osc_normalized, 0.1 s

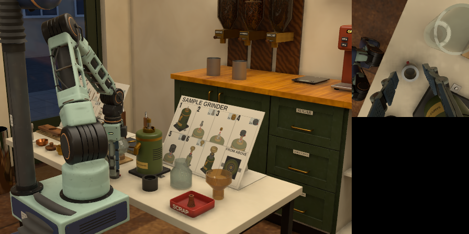R 346 280 41, 0 0 -100, 75 66 0, 59. Base. Camera -605 -959 656, 70 67 -26, 69 -72 0

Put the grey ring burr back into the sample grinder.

[0.002, -0.001, 0.003, 0.000, 0.000, 0.000, 0.15, 0.000, 0.000, 0.000]
